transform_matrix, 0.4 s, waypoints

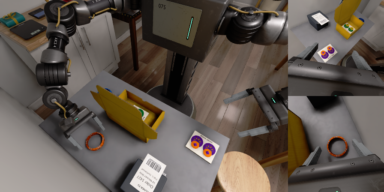R 681 -52 52, 9 57 -82, 99 -16 0, 100. L 384 368 204, 47 -62 -62, -80 -60 -1, 110. Base. Camera 730 260 640, -47 -34 -82, -57 82 -2
right matrix: 0.132 0.987 0.090 0.681 0.809 -0.159 0.566 -0.052 0.573 -0.002 -0.819 0.052; gripper: 0.100
left matrix: 0.361 -0.804 0.473 0.384 -0.506 -0.595 -0.625 0.368 0.783 -0.014 -0.622 0.204; gripper: 0.110
base: 0.000 0.000 0.000

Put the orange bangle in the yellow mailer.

right matrix: 0.130 0.987 0.094 0.683 0.808 -0.160 0.567 -0.047 0.575 0.002 -0.818 0.037
left matrix: 0.361 -0.804 0.473 0.383 -0.506 -0.595 -0.625 0.368 0.784 -0.014 -0.621 0.204
